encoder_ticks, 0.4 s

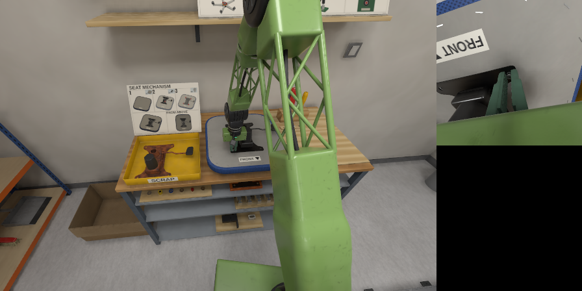R joints -18 37 122 0 22 5, 690 198 864, 0 0 -100, -22 98 0, 10. Torso joints 609. Base. Camera 22 204 1534, 72 8 -69, 11 -99 0
1849,2464,3434,2042,2296,2108,10,609,0,0,2048

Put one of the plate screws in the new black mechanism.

1849,2464,3434,2042,2295,2103,25,609,0,0,2048
